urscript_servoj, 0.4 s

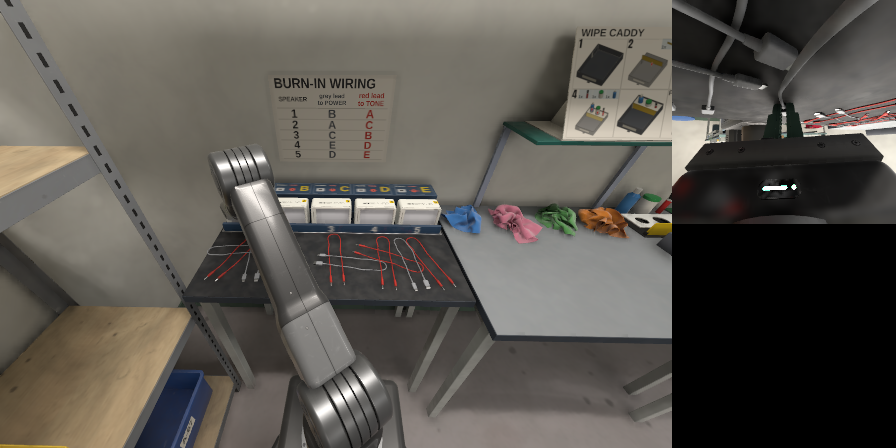R joints -36 61 62 -8 103 -9, 500 205 16, -50 -52 -69, 72 -69 0, 6. Torso joints 368. Base. Head 3 38. Camera -82 6 623, 79 4 -62, 5 -100 0
servoj([-0.6298, 1.0647, 1.0755, -0.1336, 1.7962, -0.1537])
rq_move(240)
set_torso([0.368])
set_base([0.000, 0.000, 0.0000])
set_head([0.0521, 0.6623])

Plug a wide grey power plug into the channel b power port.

servoj([-0.6297, 0.9805, 1.0790, -0.1491, 1.7992, -0.1964])
rq_move(255)
set_base([0.000, 0.000, -0.0005])
